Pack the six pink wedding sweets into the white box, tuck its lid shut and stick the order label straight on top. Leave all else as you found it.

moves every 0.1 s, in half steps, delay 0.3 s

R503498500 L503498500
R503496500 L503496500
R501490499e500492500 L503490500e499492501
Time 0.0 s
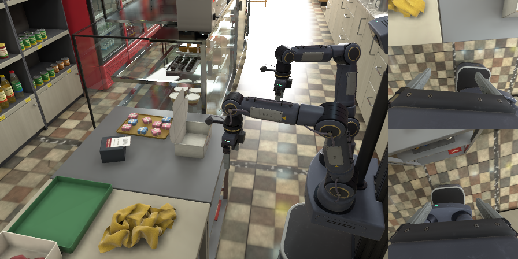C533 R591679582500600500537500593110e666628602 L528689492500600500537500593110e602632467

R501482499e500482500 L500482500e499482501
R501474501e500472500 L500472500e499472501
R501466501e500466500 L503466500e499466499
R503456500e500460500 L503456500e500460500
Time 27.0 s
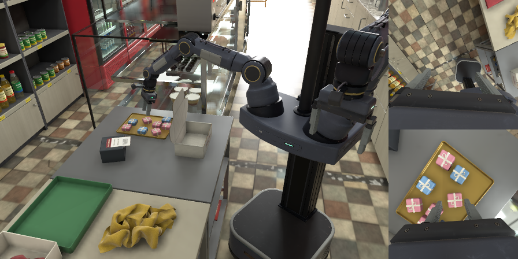C533 R422723642478597489456500590055e489618617 L583615413500600500429500571110e636558471

R503528500
R501510499
R501502499
hold
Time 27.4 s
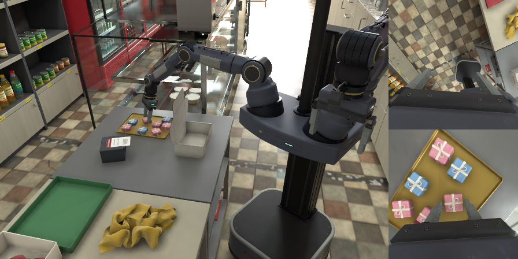C533 R422734643478597490456500590055e488627618 L583615414500600500429500571110e636558471

hold
R503496500500498500497
hold
R501498501500500500500
hold
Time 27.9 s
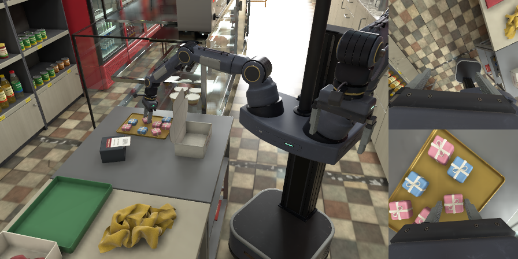C533 R422735643478597490456500590055e488629618 L583615413500600500429500571110e636558471

R503498500500500500497
hold
R501498499500500500497
hold
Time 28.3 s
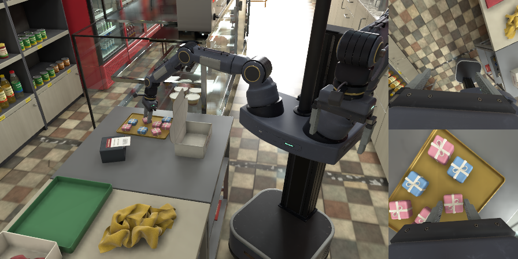C533 R422735643479597490456500590052e488629618 L583615413500600500429500571110e636558471

R503498500500500500497
R503498500
hold
hold
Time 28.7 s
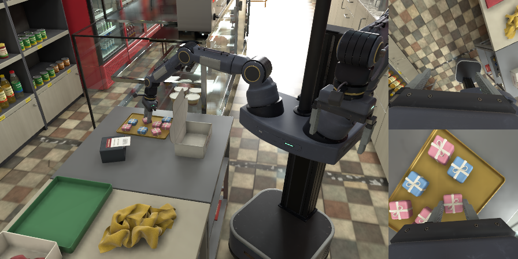C533 R422735643479597490455500590046e488629618 L583615413500600500429500571110e636558471

R501472501
R501446496499500501500
R502434472500504503500
R503442443499506501500
R504458416500508500500
R503472402500508500500
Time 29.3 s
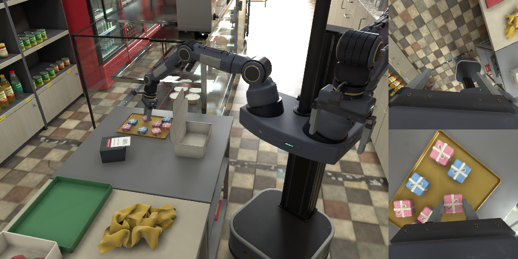C533 R422730643478597489456500590046e488625618 L583615414500600500429500571110e636558471

R501476390500510500500
R503478394500510500500
R504478389500510500500
R504480395499510499500
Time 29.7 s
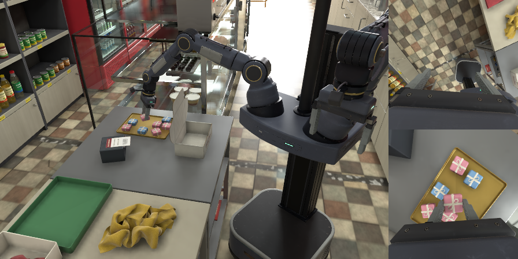C533 R423722630477597490460500591046e488610609 L583615413500600500429500571110e636558471

R503478394499510499500
R503478391500508500500
R504478389500508500500
R503480394500510500500
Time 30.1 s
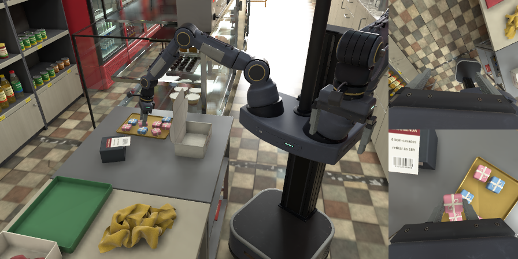C533 R423718607476597492466499594046e487601596 L583615413500600500429500571110e636558471

R503480394500510500500e506484408
R503480394500510500500
R504478392500510500500
R503478391500510500500
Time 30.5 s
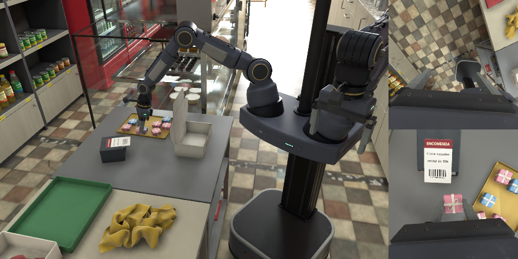C533 R424713582476597494474500597046e487595580 L583615413500600500429500571110e636558471

R507480395500510500500
R517480396500510500500
R542482408500510500500
R568484424500512500500
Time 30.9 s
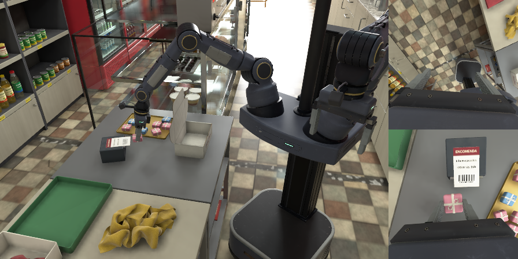C533 R424709560476597495481500598046e490593561 L583615413500600500429500571110e636558471

R589488448500512500500
R602490466500510500500
R608494477500510500500
R608494483500510500500
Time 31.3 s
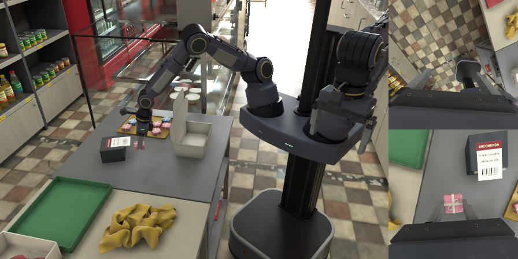C533 R432706540476597497489500599046e498589546 L583615413500600500429500571110e636558471

R608496483500510500500
R610496487500510500500
R604498506500510500500
R590500532500510500500
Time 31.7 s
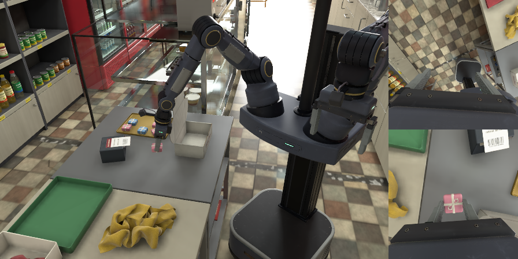C533 R454704535475597499496500600046e509581539 L583615413500600500429500571110e636558471

R568506565499512499500
R545510590500512497500
R524514607501512499500
R517514611500510500500
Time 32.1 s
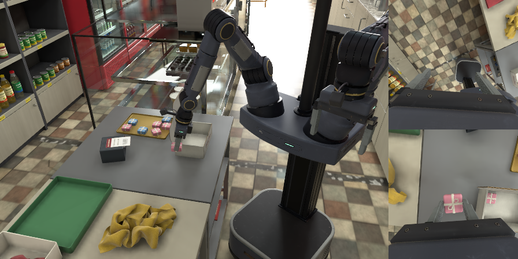C533 R475704536474597501504500600046e519575537 L583615413500600500429500571110e636558471

R514514611500510500500
R513512613500510500500
R511512609500510500500
R511512611500510500500
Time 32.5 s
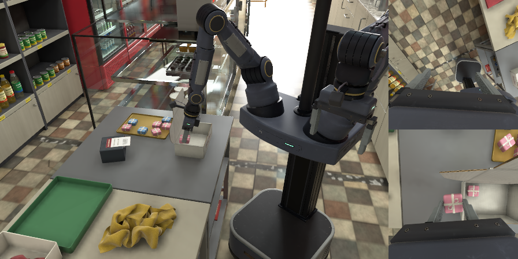C533 R481707556475597503512500599046e510573552 L583615413500600500429500571110e636558471

R512512599500508500500
R510510583500508500500
R506504546
R502500518
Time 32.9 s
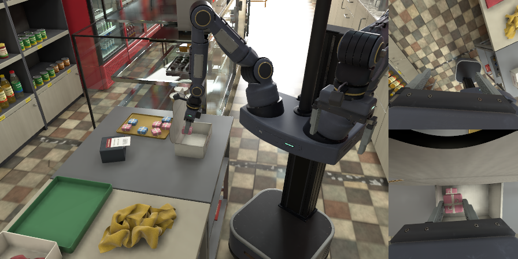C533 R483710578475597505519500598046e503575574 L583615413500600500429500571110e636558471

hold
hold
hold
hold
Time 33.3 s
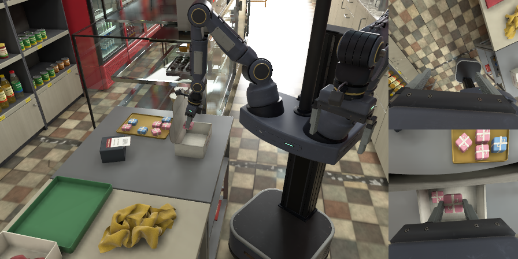C533 R484711590476597505522500598046e502576585 L583615413500600500429500571110e636558471

hold
hold
R501500501
hold
R501500501
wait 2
R496524502
R490550502499500499500
R490570502
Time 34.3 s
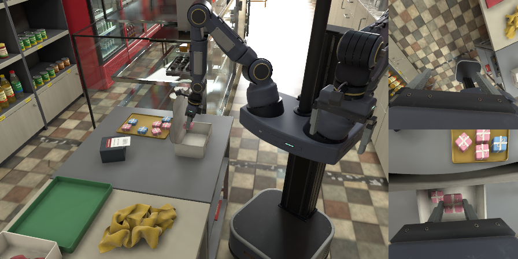C533 R484711590476597506522500597046e502576585 L583615413500600500429500571110e636558471

R493572502
R500566500500500500500
R501552499
R501540499
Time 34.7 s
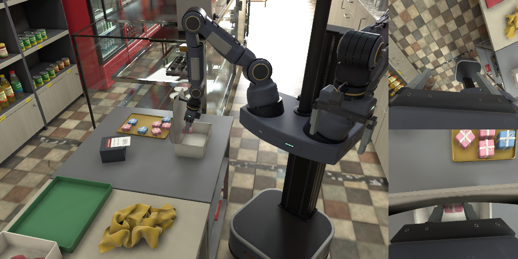C533 R482720590477597505522500597046e494585586 L583615413500600500429500571110e636558471

R500530494
R500520492
R500510492
R500502494
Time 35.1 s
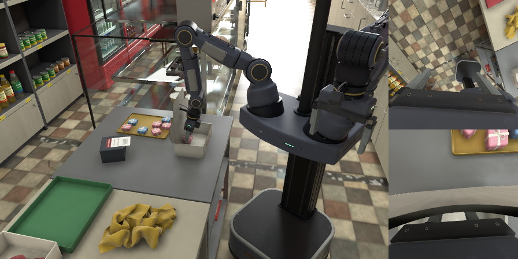C533 R482731590477597505522500597046e487597586 L583615413500600500429500571110e636558471

hold
hold
R501500501
R501500501500500500504
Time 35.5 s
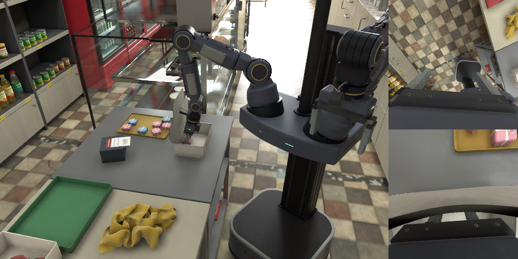C533 R481735588477597505523500597046e485601585 L583615413500600500429500571110e636558471

hold
hold
hold
hold
hold
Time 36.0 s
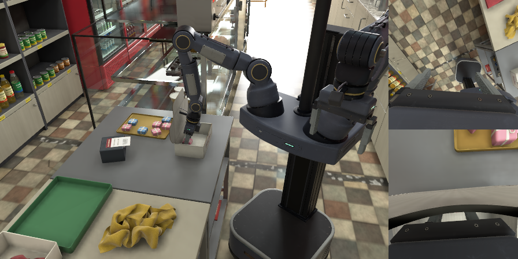C533 R481735588477597505523500597046e485601585 L583615413500600500429500571110e636558471

R501494501
R501478501
R501456501500500500505
R503430506
R508408512
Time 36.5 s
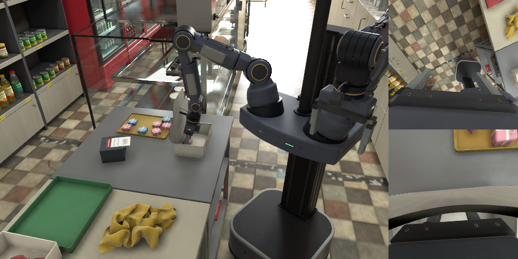C533 R481735588477597505523500597050e485601585 L583615413500600500429500571110e636558471

R515398514500496500500
R520394511500490497500
R523400513498480496500
R522404520497470492500
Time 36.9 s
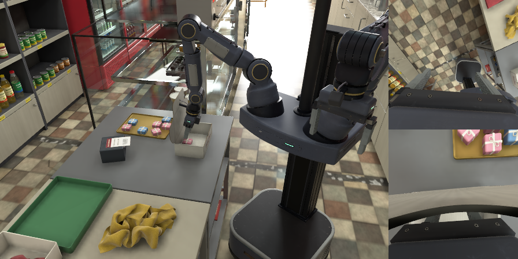C533 R482725589477597505522500597055e493587586 L583615413500600500429500571110e636558471

R524408527498464490500
R522410529498462490500
R524408527497462492500
R521408527495464490500
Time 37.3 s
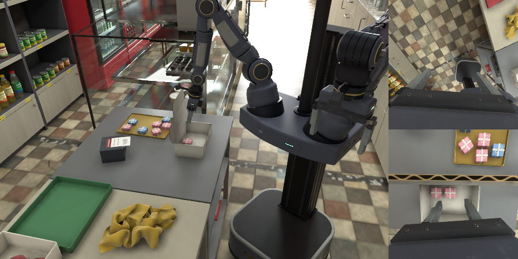C533 R486701592479598501509501600055e514567591 L583615413500600500429500571110e636558471

R518410528497464489500
R514410529497466489500
R500416530497474492500
R479430529497488492500
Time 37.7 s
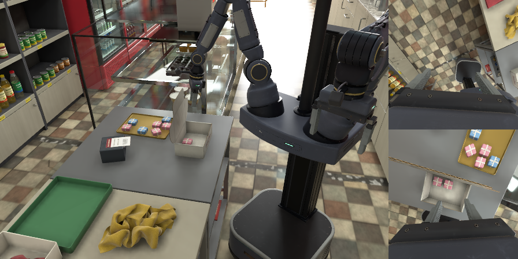C533 R491682598486599495483503598055e538557598 L583615413500600500429500571110e636558471

R447452528495504493500
R422472526497520494500
R407488521497532497500
R403496517499536499500
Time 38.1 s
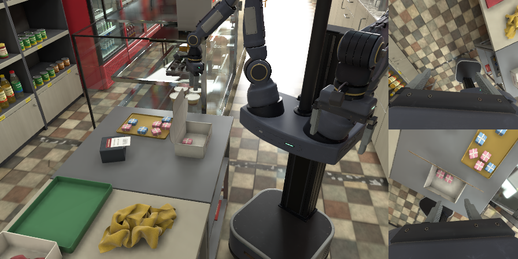C533 R490665603493599491466506594055e551554598 L583615413500600500429500571110e636558471

R406502516497536500500
R403502517497538500500
R403508519499538501500
R410518521500536503500
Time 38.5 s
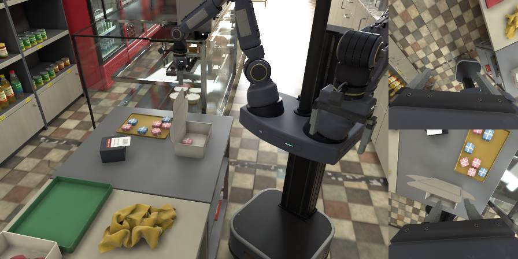C533 R473661608495599490484509598055e537557598 L583615413500600500429500571110e636558471

R423542527502532504500
R438564532503526506500
R459586536505516507500
R479596535507508507500
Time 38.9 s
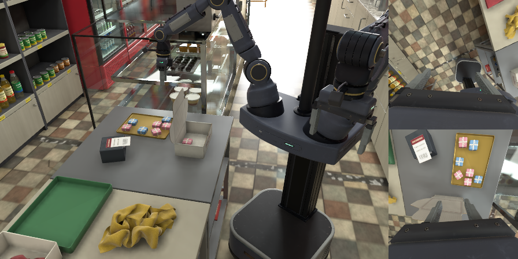C533 R453663611492599490510511599055e521564597 L583615413500600500429500571110e636558471

R490602534509504508500
R494602533509502511500
R496602534509502511500
R494602533509502508500
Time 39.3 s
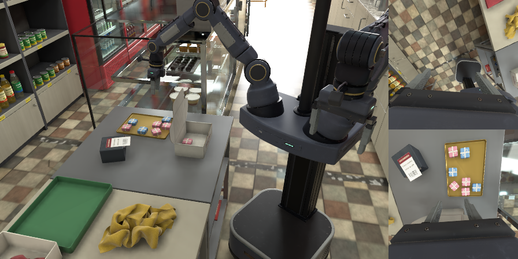C533 R442680617488599494523508597055e507574598 L583615413500600500429500571110e636558471

R493604534509502508500
R491600533509502508500
R494590530507502507500
R497572524506502505500
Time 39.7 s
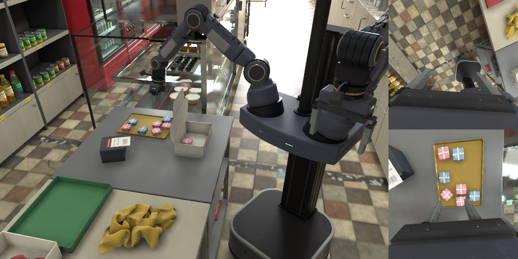C533 R440702624482598500524504597055e498585601 L583615413500600500429500571110e636558471

R499542516503502506500
R502514504
R503498500501500501500
hold
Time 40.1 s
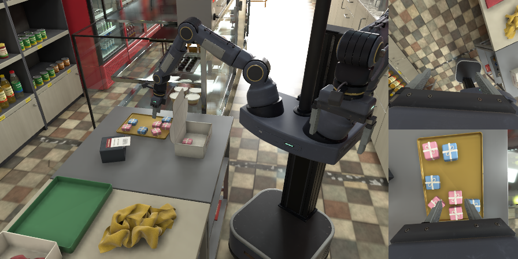C533 R438721630478597506526500597055e491599606 L583615413500600500429500571110e636558471

hold
hold
hold
hold
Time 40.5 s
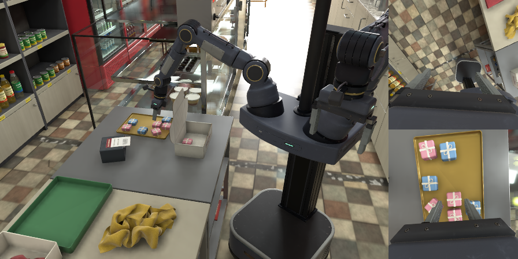C533 R438723630477597506526500596055e490601606 L583615413500600500429500571110e636558471

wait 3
R496524504500502500500
R489550509500504500500
R490558507
R496546502
R501528499
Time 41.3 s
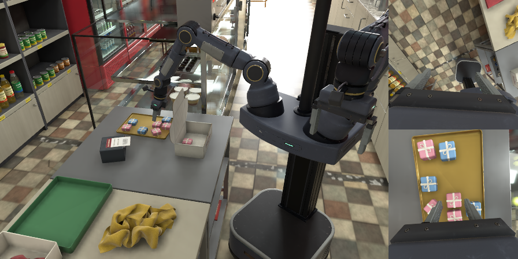C533 R438726631477597507527500596055e490602606 L583615413500600500429500571110e636558471

R503510500
R501500501
hold
R503498500499500501497
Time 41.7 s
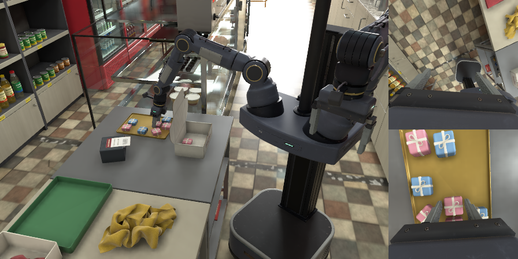C533 R436735632477597507528500596055e487611608 L583615413500600500429500571110e636558471

R503498500
R501498501
hold
R501500499500500500497
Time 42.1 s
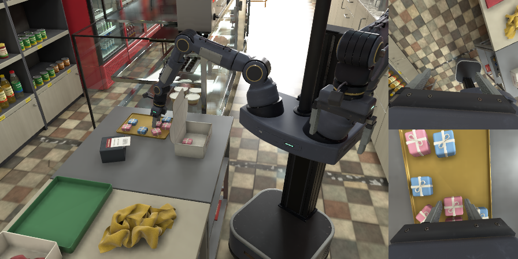C533 R436735632477597506528500596055e487611608 L583615413500600500429500571110e636558471

hold
R503498500500500500497
hold
R501496501500500500497
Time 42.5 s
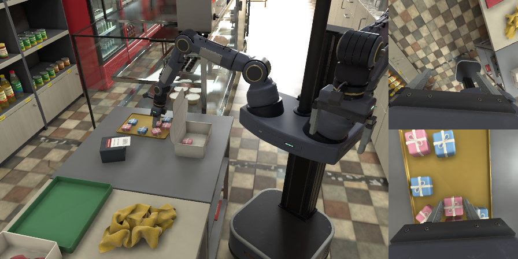C533 R436735632477597506528500596048e487612608 L583615413500600500429500571110e636558471

hold
hold
hold
R503472500
R503444494
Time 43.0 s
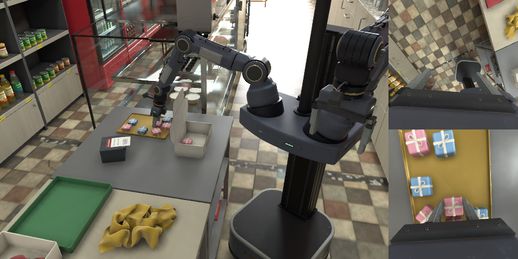C533 R436735632477597506528500596046e487612608 L583615413500600500429500571110e636558471

R496432469503500500500
R491440440
R481454412503498500500
R479466399503498500500
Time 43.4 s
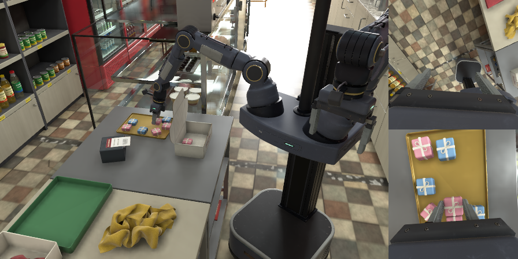C533 R436728631477597507528500596046e488607607 L583615414500600500429500571110e636558471

R477472395506498500500
R476472391
R477472389504498498500
R479474393504498498500e504494398
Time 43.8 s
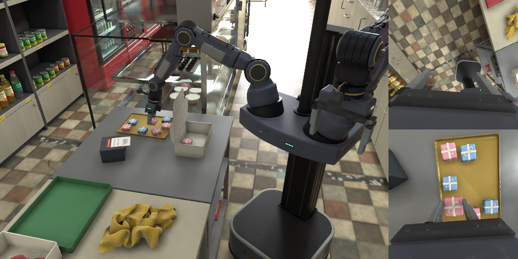C533 R432719613477597508527498596046e487598593 L583615413500600500429500571110e636558471

R476474391e507500398
R476472393503498500500e512502408
R476472393504498501500
R479472390504498501500
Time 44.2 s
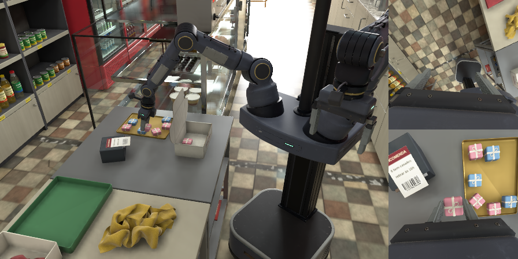C533 R428714590477597511526495596046e487596572 L583615413500600500429500571110e636558471

R483474392504498498500
R494478394504498498500
R522484403506500500500
R552490414507500501500
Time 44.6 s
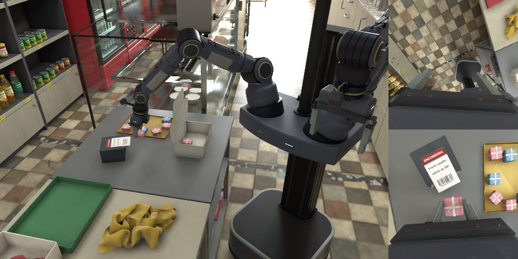C533 R423709567477596513525492597046e491596554 L583615413500600500429500571110e636558471

R581500433507502501500
R598506447507504501500
R607510458508504500500
R609510462508504500500
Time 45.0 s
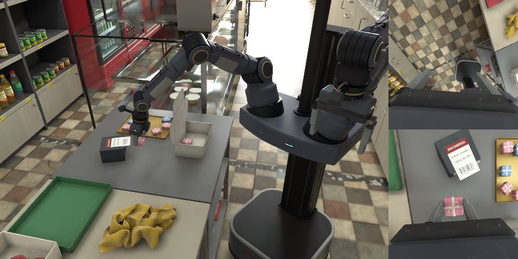C533 R429706548477596518524488596046e498596538 L583615413500600500429500571110e636558471

R608510463508504500500
R609510462508504500500
R609512465508504500500
R608512472507504501500
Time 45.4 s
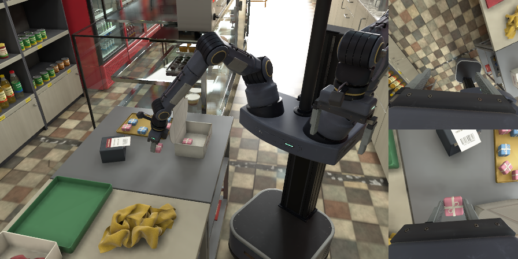C533 R451708539477594524527483595046e512592525 L583615413500600500429500571110e636558471

R596510496
R580506525
R554504566496500499500
R531502594491498498500
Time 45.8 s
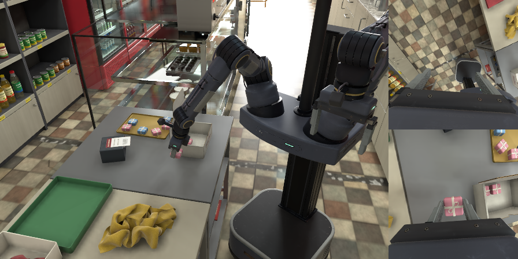C533 R473711532477593529530478593046e529592513 L583615413500600500429500571110e636558471

R514500608489496498500
R509498611487496499500
R507496613489496500500
R507496613489496500500
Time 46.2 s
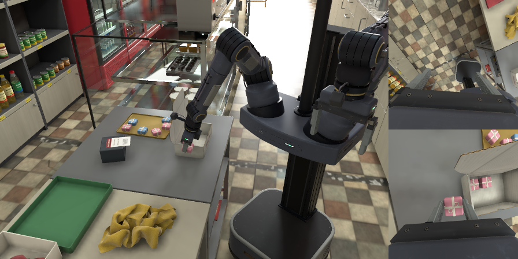C533 R483712547478594526529481594046e528587517 L583615413500600500429500571110e636558471

R507498613489496500500
R506498614489498500500
R506498614489498500500
R507498610489496500500
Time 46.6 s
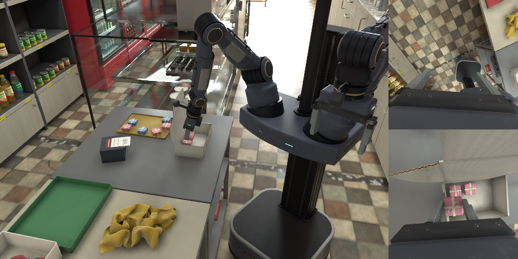C533 R484711567477596518526488596046e510580541 L583615413500600500429500571110e636558471

R508498603490498499500
R505496583492498500500
R505498548
R502498521
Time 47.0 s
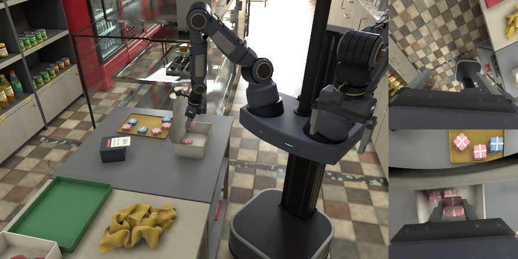C533 R484711593476597508523497597046e501577575 L583615413500600500429500571110e636558471

hold
R503498500
hold
hold
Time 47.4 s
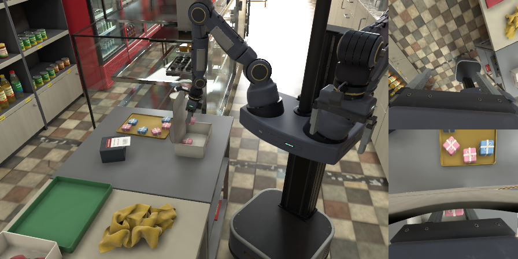C533 R484711601476597505523500597046e503576592 L583615413500600500429500571110e636559471

R495528506
R489556509e446558496
R492578512e433580496
R498576509e440580497
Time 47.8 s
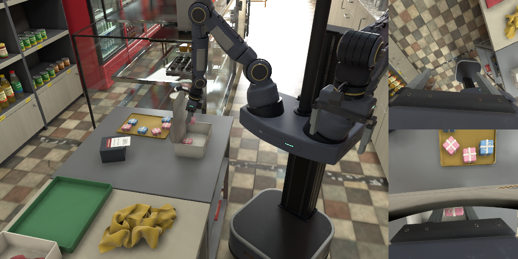C533 R485711601476597506523500597046e503576592 L583615413500600500429500571110e636558471

R503568508e452574499
R502552504
R501540501
R503532500
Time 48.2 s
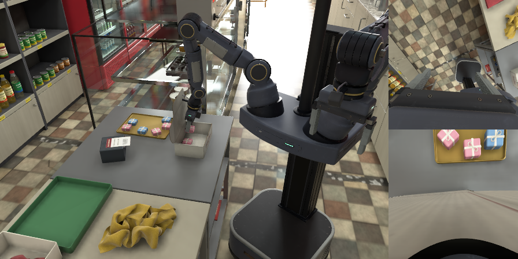C533 R483727603477597506523500597046e492590591 L583615413500600500429500571110e636558471

R503518500
hold
hold
R500498500500500500504
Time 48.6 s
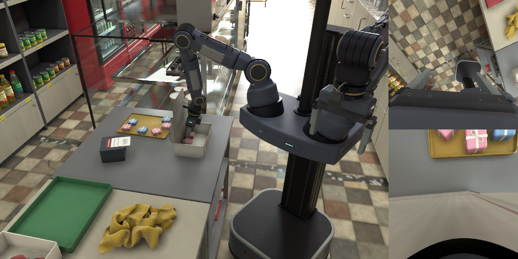C533 R483734603476597506523500597046e486601591 L583615413500600500429500571110e636558471

hold
hold
hold
R503494500
R503478500
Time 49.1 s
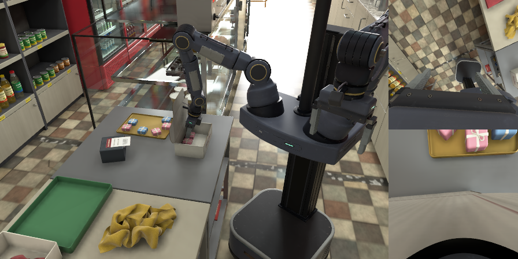C533 R483735603476597506523500597046e485602591 L583615413500600500429500571110e636558471

R501456499500500500505
R500428497
R501408493
R506404481
